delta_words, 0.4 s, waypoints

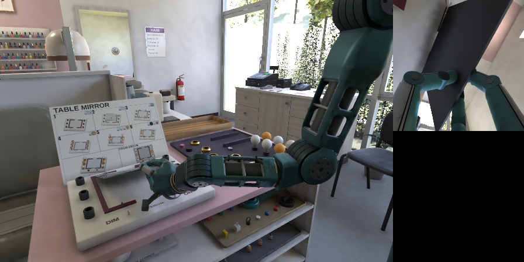R -162 314 629, -69 -1 72, 7 -100 6, 0, tips 0 -11 146, 5 3 151, -5 3 151. Base. Camera 427, -1 30 95, 100 2 0

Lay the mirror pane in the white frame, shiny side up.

R right 2 down 11 away 2 ccw 1 tipright 3 open 32t500516490i465480466m535480466 B500500500
